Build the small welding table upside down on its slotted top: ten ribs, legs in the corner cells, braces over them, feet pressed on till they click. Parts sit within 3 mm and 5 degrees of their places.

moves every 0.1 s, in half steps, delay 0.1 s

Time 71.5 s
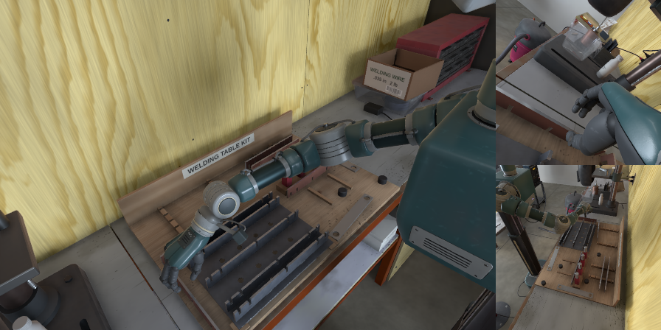C538 R452665352483598486425479437030t515524624i523570625m506570625r490540566l479539560e549613412

hold
hold
R503500498
hold
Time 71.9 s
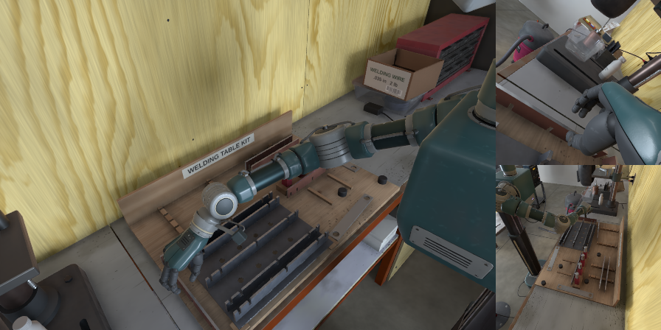C538 R451665352484598486426479436030t515524624i523570625m506570625r490540566l479539560e549613412

R503506498t500505500i500496500m500496500
R502518499
R501526497t500505500i500496500m500496500
R502526496t500504500i500496500m500496500
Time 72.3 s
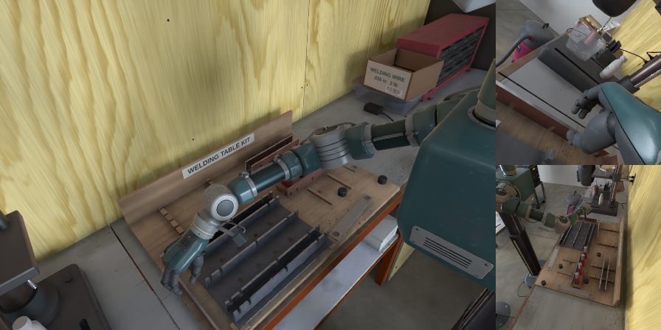C538 R452667352484598486426479436024t515528624i523567625m506567625r490540566l479539560e549614411

R503524498t500504500i500496500m500496500
R502522499i500496500m500496500
R502516499t500504500i500496500m500496500
Rt500504500i500496500m500496500
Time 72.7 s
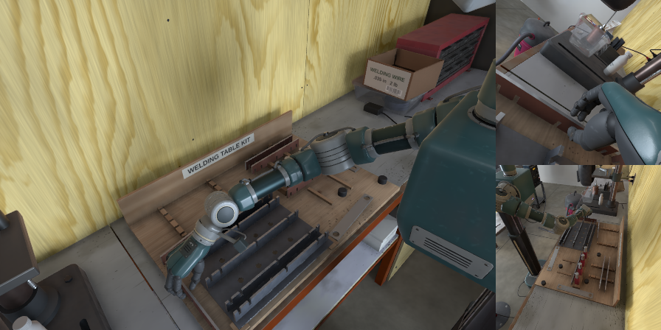C538 R452672352484598487426479436015t515532624i523562625m506562625r490540566l479539560e549616409

Rt500504500i500496500m500496500
R502500499t500504500i500495500m500496500
Rt500504500i500495500m500496500
Rt500499500i500495500m500496500
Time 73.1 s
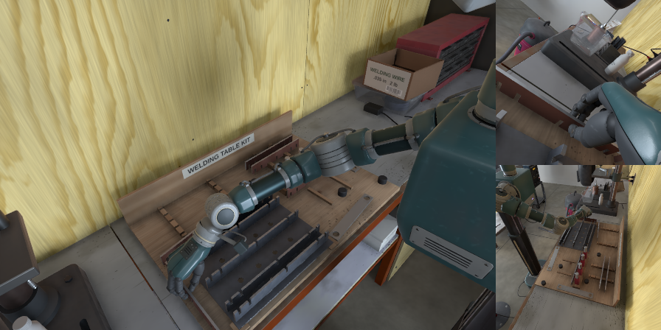C538 R452673352484598487426479436005t515537624i524557625m506557625r490540566l479539560e550617408

Rt500505498i500498499m500498499
Rt502516494i498494497m500495497r500500498l500500498
Rt503525489i497490495m500491494r500500497l501500497
Rt503525489i497488495m499489494r500500497
